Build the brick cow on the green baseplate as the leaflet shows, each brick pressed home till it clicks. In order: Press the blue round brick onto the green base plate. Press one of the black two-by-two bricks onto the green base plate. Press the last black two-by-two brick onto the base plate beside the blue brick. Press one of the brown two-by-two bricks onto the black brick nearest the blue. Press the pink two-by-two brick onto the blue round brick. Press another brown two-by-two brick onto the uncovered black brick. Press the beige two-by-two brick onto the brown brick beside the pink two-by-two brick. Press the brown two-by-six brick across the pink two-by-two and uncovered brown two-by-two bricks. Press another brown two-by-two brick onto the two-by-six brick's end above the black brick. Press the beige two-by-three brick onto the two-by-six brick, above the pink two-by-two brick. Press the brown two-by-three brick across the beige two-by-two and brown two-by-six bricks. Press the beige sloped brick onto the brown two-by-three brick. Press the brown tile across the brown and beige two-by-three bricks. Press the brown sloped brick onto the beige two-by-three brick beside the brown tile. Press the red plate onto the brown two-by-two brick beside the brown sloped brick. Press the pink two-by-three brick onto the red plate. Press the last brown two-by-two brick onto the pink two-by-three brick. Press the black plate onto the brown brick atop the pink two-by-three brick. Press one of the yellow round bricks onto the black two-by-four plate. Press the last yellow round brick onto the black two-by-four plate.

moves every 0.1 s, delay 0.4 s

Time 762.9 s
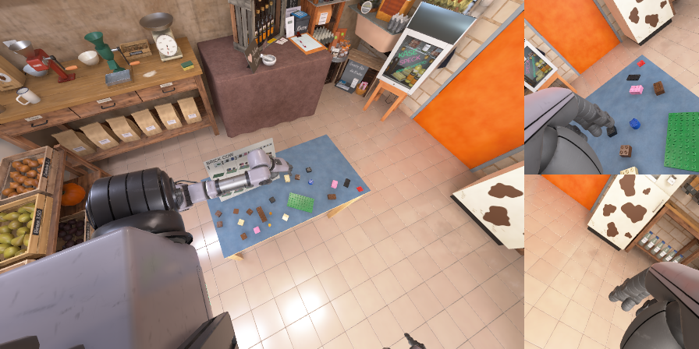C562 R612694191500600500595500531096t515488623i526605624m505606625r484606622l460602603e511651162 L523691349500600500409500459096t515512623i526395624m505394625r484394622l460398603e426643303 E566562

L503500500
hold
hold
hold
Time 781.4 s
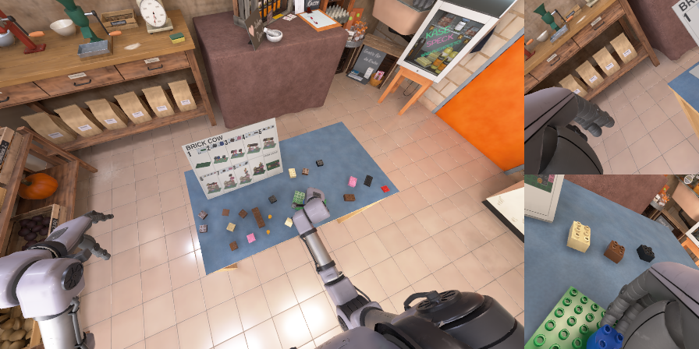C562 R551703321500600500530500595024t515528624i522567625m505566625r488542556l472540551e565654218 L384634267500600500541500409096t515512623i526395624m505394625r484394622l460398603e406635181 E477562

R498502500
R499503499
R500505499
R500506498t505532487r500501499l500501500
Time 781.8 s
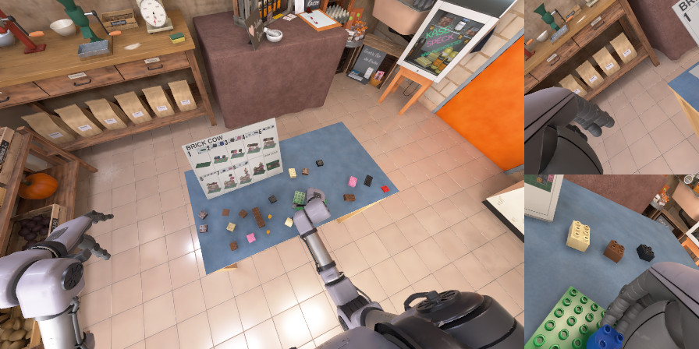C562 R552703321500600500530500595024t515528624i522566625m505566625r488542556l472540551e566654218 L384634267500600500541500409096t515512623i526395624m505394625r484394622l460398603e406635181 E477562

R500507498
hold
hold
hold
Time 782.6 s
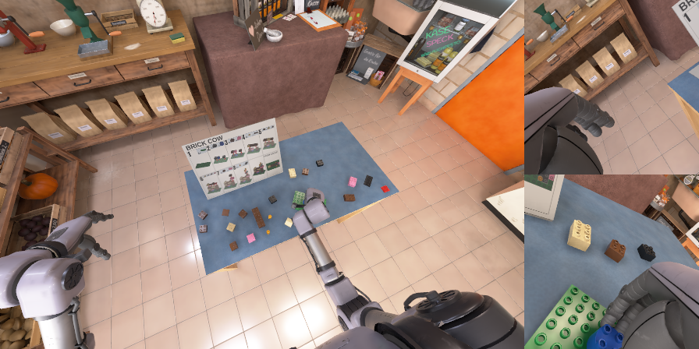C562 R552704321500600501530499595024t515528624i522567625m505566625r488543555l472541551e566654218 L384634267500600500541500409096t515512623i526395624m505394625r484394622l460398603e406635181 E477562

R500505498
R500503498
R500502499
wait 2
R500502499t502517495i499492498m500492498
R500501500t500501500i500499500m500499500
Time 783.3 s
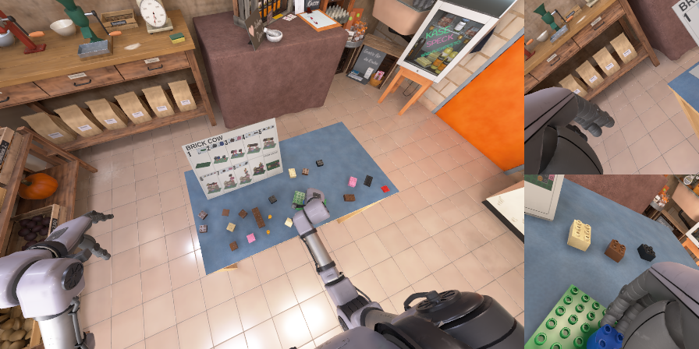C562 R552704321500600501530499595024t515528624i522566625m505566625r488543555l472541551e566654218 L384634267500600500541500409096t515512623i526395624m505394625r484394622l460398603e406635181 E477562

Rt500499500i500501500m500501500
R500501500
R500499499t500500499i500501500m500501500
R500496499i500501500m500501500
R500492500t500496500i500505500m500505500r500500501
R500489501t500491500i501508500m500509500r500498505l500498504
R501485503t500492501r500499505l500499504
R503483507t500496500i500503500m500503500r500499505l500499504
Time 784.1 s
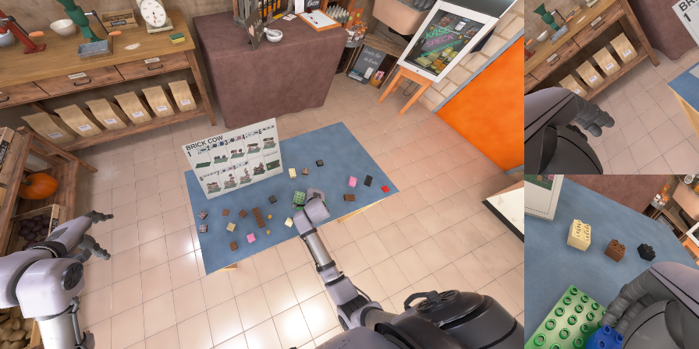C562 R552703321500600500530500595029t515525624i522569625m505568625r488543555l472541551e566654218 L384634267500600500541500409096t515512623i526395624m505394625r484394622l460398603e406635181 E477562

R507484518500498500500r500499505l500499505
R513487529500495500500t500501500i500499500r500499505
R518493538500491500500r500499504l500499504
R521498544500488500500l500499502
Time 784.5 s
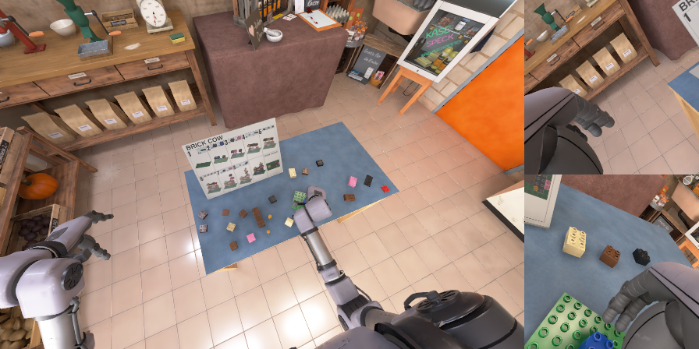C562 R552697322500600500530500595044t515517624i523576625m505577625r488542560l472539554e566654220 L384634267500600500541500409096t515512623i526395624m505394625r484394622l460398603e406635181 E477562

R521502547500486500500
R521503547500485500500
R521504547501484500500
R521504547501484500500
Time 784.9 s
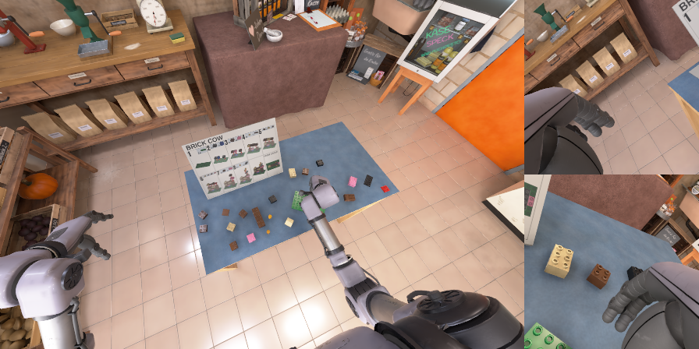C562 R559694337500600500519500598043t515518624i523575625m505575625r489540565l473538559e577653234 L384634267500600500541500409096t515512623i526395624m505394625r484394622l460398603e406635181 E477562

R521504546500485500500
R520503545500486500500
R519503541501488500500
R516502535501491500500
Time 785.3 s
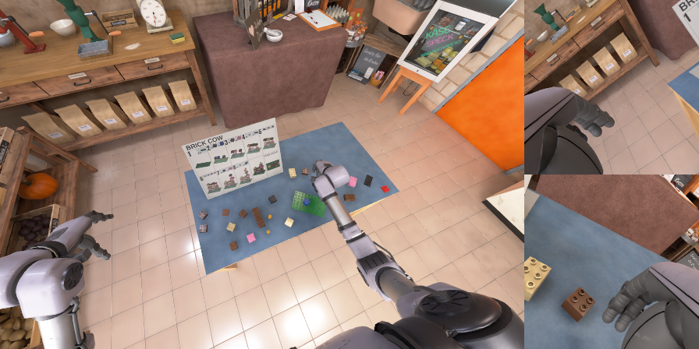C562 R567696356500600500496500600042t515518624i523575625m505575625r489540566l473537560e586647253 L384634267500600500541500409096t515512623i526395624m505394625r484394622l460398603e406635181 E477562

R512503526501494500500
R507502518501497500500
R504501509500499499500
hold
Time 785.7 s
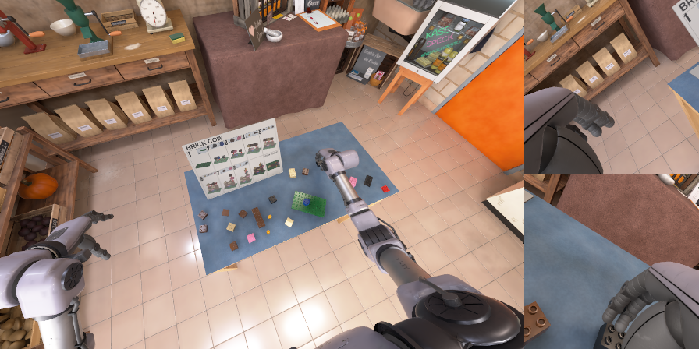C562 R575697374500600500479500598042t515518624i523575625m505575625r489540566l473537560e585639270 L384634267500600500541500409096t515512623i526395624m505394625r484394622l460398603e406635181 E477562

hold
R499501499
hold
hold
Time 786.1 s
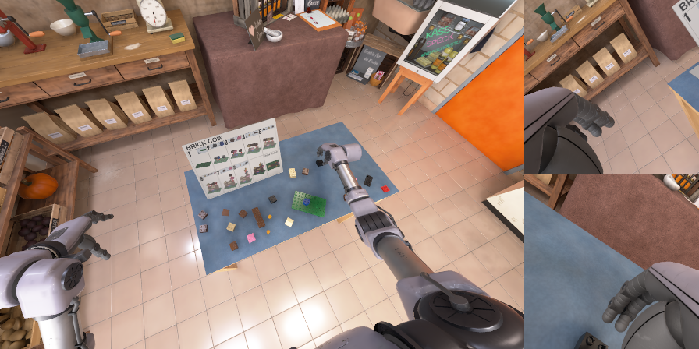C562 R577697379500600500476500597042t515518624i523575625m505575625r489540566l473537560e583636276 L384634267500600500541500409096t515512623i526395624m505394625r484394622l460398603e406635181 E477562

R500507500
R500514501
R499517501
R499514500
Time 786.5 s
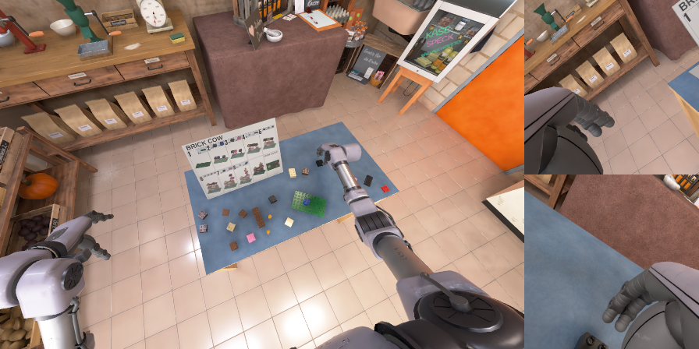C562 R577698379500600500476500597042t515518624i523575625m505575625r489540566l473537560e583636276 L384634267500600500541500409096t515512623i526395624m505394625r484394622l460398603e406635181 E477562

R500510500
R501506500
R501503500500499500500
R500501500
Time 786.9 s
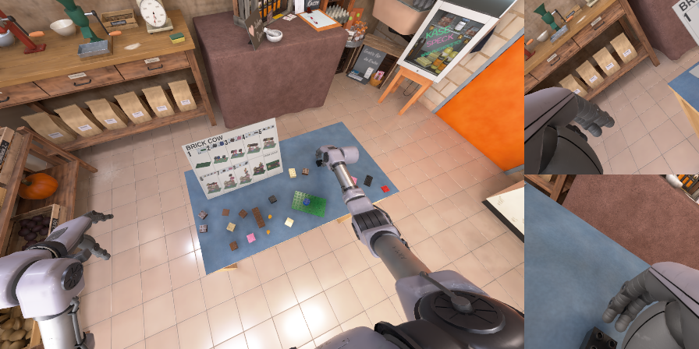C562 R577704379500600500476500597042t515518624i523575625m505575625r489540566l473537560e581636277 L384634267500600500541500409096t515512623i526395624m505394625r484394622l460398603e406635181 E477562

hold
hold
Rt500501500i500498500m500499500
Rt500505500i500495500m500495500
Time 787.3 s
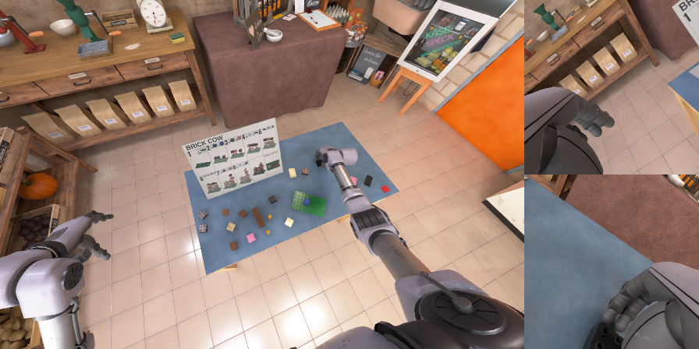C562 R577705379500600500475500597042t515518624i523575625m505575625r489540566l473537560e580636278 L384634267500600500541500409096t515512623i526395624m505394625r484394622l460398603e406635181 E477562

hold
Ri500495500m500495500
Rt500504500i500495500m500495500
Rt500504500i500495500m500495500
Rt500504500i500495500m500495500
Rt500505499i500497499m500498499
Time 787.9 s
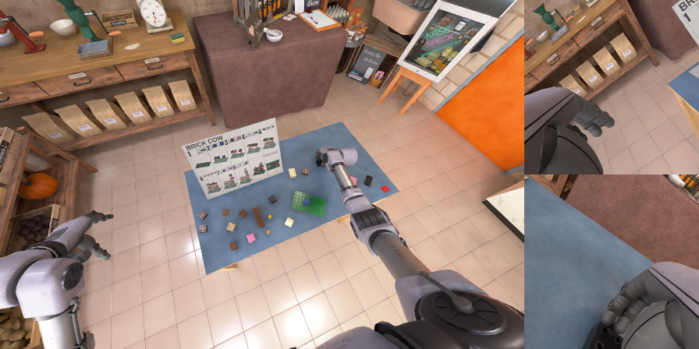C562 R577705379500600500475500597034t515522624i523571625m505571625r489540566l473537560e580636278 L384634267500600500541500409096t515512623i526395624m505394625r484394622l460398603e406635181 E477562

Rt501518495i499492497m500493497r500500498l500500498
Rt503531489i499486495m500488494r500500497
R500499500t504533487i499484495m500485494l500500497
R499492498t504533488i499483495m500484494r500500497
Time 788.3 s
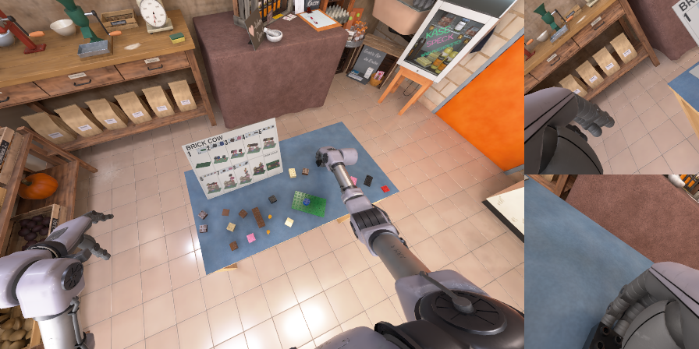C562 R577705379500600500475500597029t515523625i522567626m505567626r489540566l473537560e580636278 L384634267500600500541500409096t515512623i526395624m505394625r484394622l460398603e406635181 E477562

R499486493500501500500t504532488i499482495r500500497l500500498
R498483481500502500500l500500498
R496484469500505500500r500500497l500500498
R493489457500509500500
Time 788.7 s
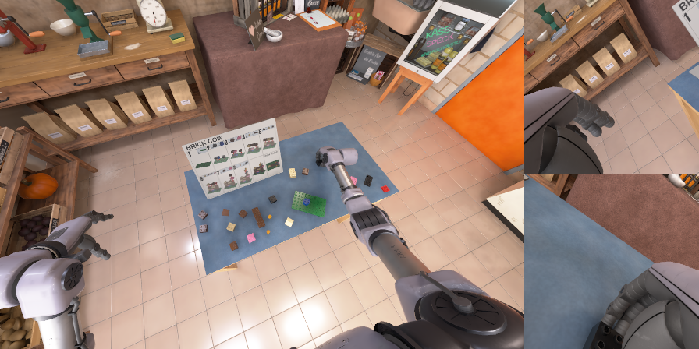C562 R577705379500600500475500597026t515526624i522567625m505567625r489540563l473537557e581636277 L384634267500600500541500409096t515512623i526395624m505394625r484394622l460398603e406635181 E477562

R492495451500512501500r500501497l500501498
R491499448500514501500
R491500447500516501500
R491500449499517500500r500501499l500501498
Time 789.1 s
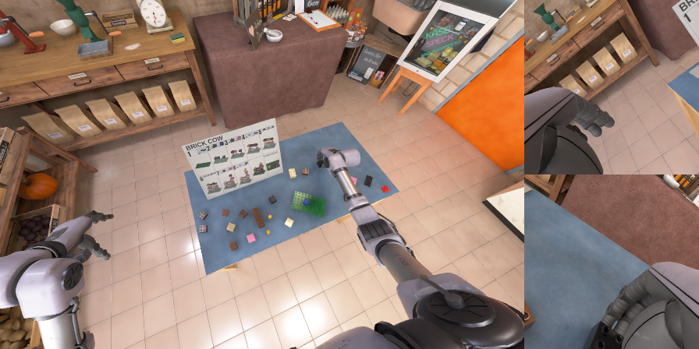C562 R576698370501600500480500598026t515526624i522566625m505567625r489540559l473537555e589642263 L384634267500600500541500409096t515512623i526395624m505394625r484394622l460398603e406635181 E477562

R491499448499517500500
R491500448500516500500
R492501449500514500500
R493504455499512500500r500501499l500501499
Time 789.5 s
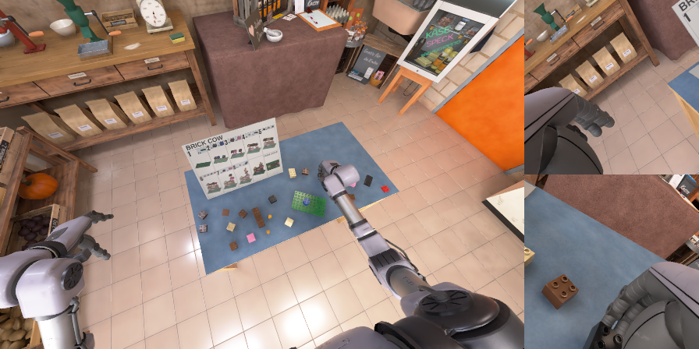C562 R572697348500600501501499600026t515526624i522566625m505567625r488541557l473538553e593647242 L384634267500600500541500409096t515512623i526395624m505394625r484394622l460398603e406635181 E477562

R494507462499509500500
R496511474
R497513485
R499509494
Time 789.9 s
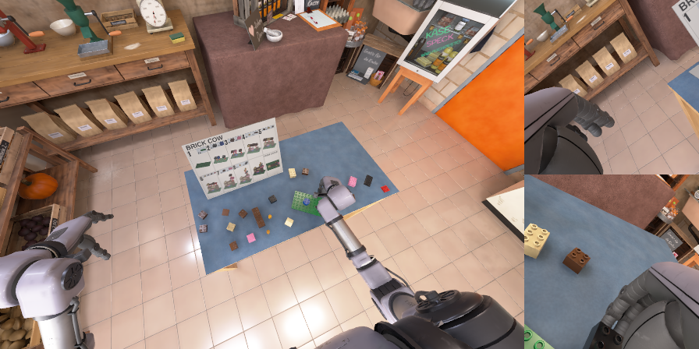C562 R569697327500600501523499597026t515526624i522566625m505567625r488542556l472539551e589650223 L384634267500600500541500409096t515512623i526395624m505394625r484394622l460398603e406635181 E477562

hold
hold
R499502500500499502500
R499504499500498502500
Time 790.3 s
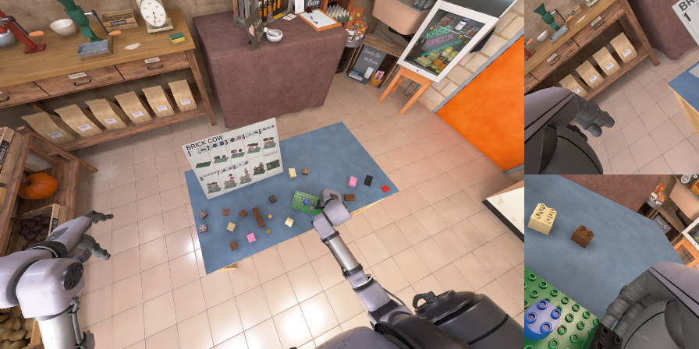C562 R568701317500600500529500596026t514526624i522566625m505566625r488543556l472540551e586650215 L384634267500600500541500409096t515512623i526395624m505394625r484394622l460398603e406635182 E477562

R500505499
R499503500
R498502500
hold
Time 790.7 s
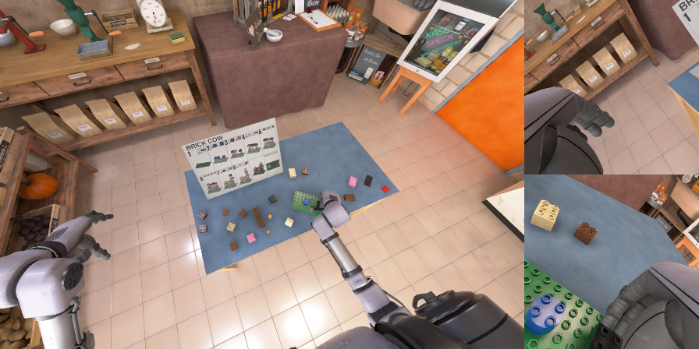C562 R567702317499600500528500596026t514526624i522566625m505566625r488543556l472540551e586650215 L384634267500600500541500409096t515512623i526395624m505394625r484394622l460398603e406635181 E477562

R500502498
R501502498500500501500
R501502499
R501502501500500500500
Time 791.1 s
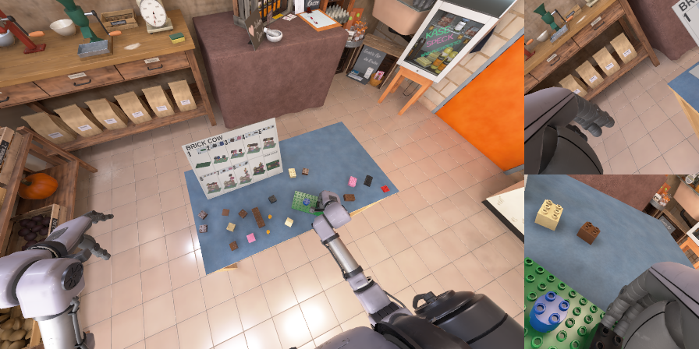C562 R567703317499600500527500596026t514526624i522566625m505566625r488543556l472540551e586650215 L384634267500600500541500409096t515512623i526395624m505394625r484394622l460398603e406635181 E477562

R500502501t506533488
R499503500
R499504499
R499506498
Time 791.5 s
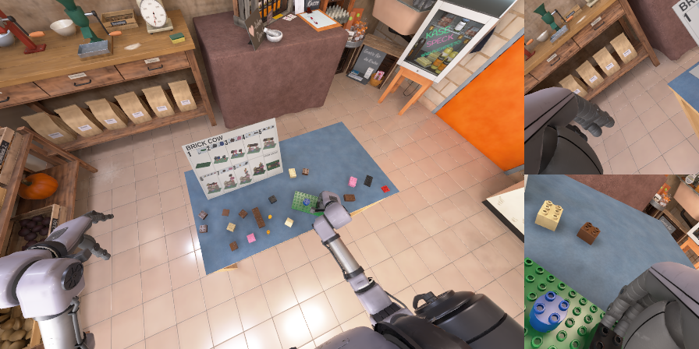C562 R567703317498600500527500596026t514526624i522566625m505566625r488543556l472540551e587650215 L384634267500600500541500409096t515512623i526395624m505394625r484394622l460398603e406635181 E477562

R500509498
R500510498
R499508498
hold
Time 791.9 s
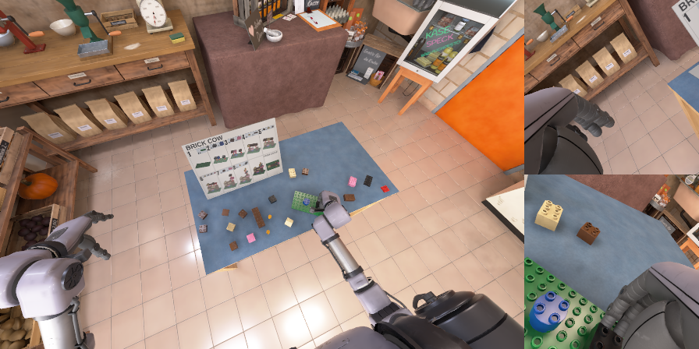C562 R567703317498600501527500596026t515526624i522566625m505566625r488543556l472540551e586650215 L384634267500600500541500409096t515512623i526395624m505394625r484394622l460398603e406635181 E477562

R499506498t504533487
R499504498
R500504499
R500504499
hold
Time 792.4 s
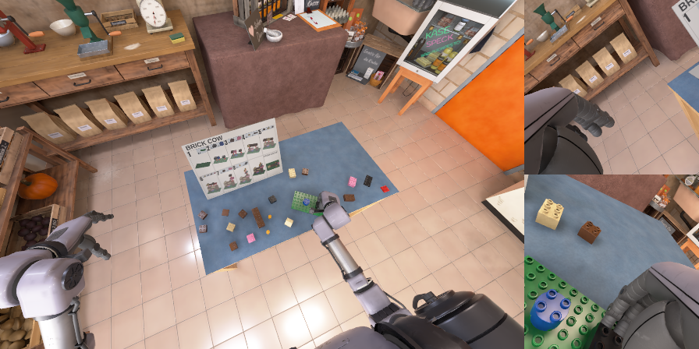C562 R567704317498600501527499596026t515525624i522566625m505566624r488543556l472540551e586650214 L384634267500600500541500409096t515512623i526395624m505394625r484394622l460398603e406635181 E477562

hold
R500502499t502518495i499492497m500492497
R500501500t500501500i500499500m500499500
Rt500499500i500501500m500501500
R500501500
R500499499t500500499i500501500m500501500
R500497500i500501500m500501500
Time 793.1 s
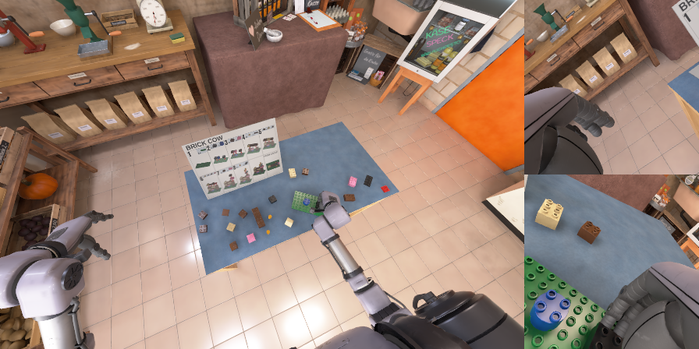C562 R567703317498600501527500596027t514524624i522566625m505566625r488543556l472540551e586650215 L384634267500600500541500409096t515512623i526395624m505394625r484394622l460398603e406635181 E477562

R500492500t500496500i500505500m500505500r500500501
R500488501t501493500i501508500m500509500r500498505l500499504
R500486504t501495501i501506500m500507501r500497506l501498506
R500484510500499500500t500498500m500503500r500497507l501498507
R499484522500494500500t500501500r500499505
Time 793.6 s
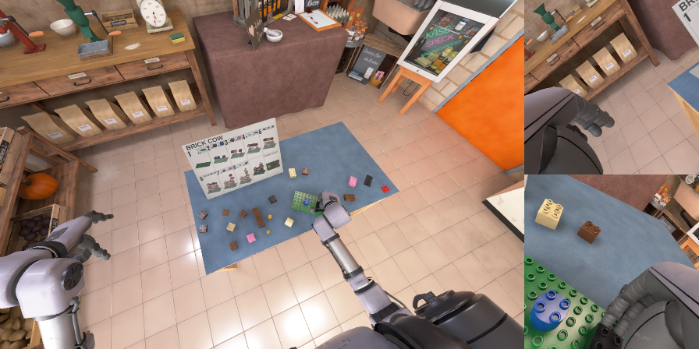C562 R567703317498600500527500596031t514522624i522568626m505568625r488543556l472540551e587650215 L384633267500600500541500409096t515512623i526395624m505394625r484394622l460398603e406635181 E477562

R500485532500488499500r500500504l500500503
R500488537500484499500l500500502
R500490537500482499500r500500502
R500494529500486499500
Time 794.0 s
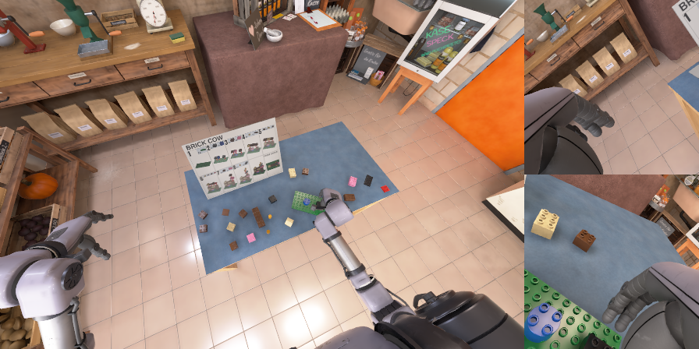C562 R567696320498600501526500597043t515517624i523575626m505575625r489540562l473538557e589649220 L384633267500600500541500409096t515512623i526395624m505394625r484394622l460398603e406635181 E477562

R500496521500492500500
R499499510500497500500
hold
R500500500
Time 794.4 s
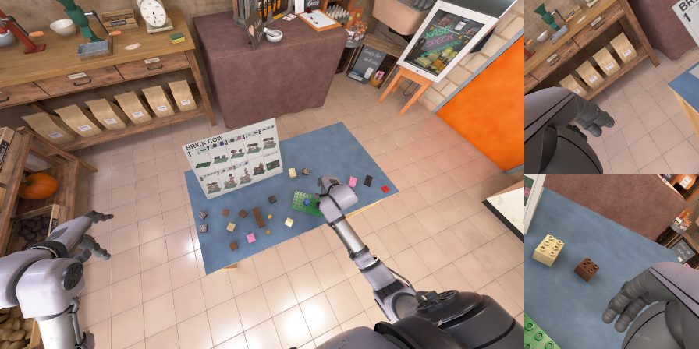C562 R567692334500600500503500600042t515518624i523575626m505575625r489540566l473538559e594648234 L384634267500600500541500409096t515512623i526395624m505394625r484394622l460398603e406635181 E477562

hold
hold
B498506500
B495515499
